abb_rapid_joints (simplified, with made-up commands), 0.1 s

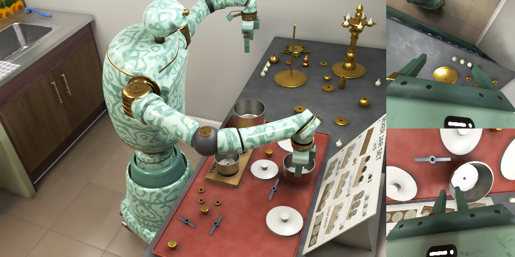R joints 97 33 -77 58 124 -116 62, 648 -284 88, -1 8 -100, -1 100 8, 22. L joints 107 83 -73 123 154 -137 94, 385 384 187, 0 0 -100, 0 100 0, 110. Torso joints 233. Base. Camera 627 -1250 1061, -25 73 -63, 96 25 -9
T_ROB_R: MoveAbsJ [97.4,33.2,-77.3,57.7,124.0,-116.1,62.1], v10, fine, tool0;
T_ROB_R: g_MoveTo 22.4;
T_ROB_L: MoveAbsJ [107.2,82.9,-73.2,123.4,154.4,-136.9,94.4], v10, fine, tool0;
T_ROB_L: g_MoveTo 110.0;
Set_torso [232.9];
Set_base [0.0,0.0,0.0];

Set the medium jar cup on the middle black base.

T_ROB_R: MoveAbsJ [95.2,32.6,-77.0,56.9,121.3,-113.4,60.2], v150, fine, tool0;
Set_base [-0.1,-0.1,0.0];
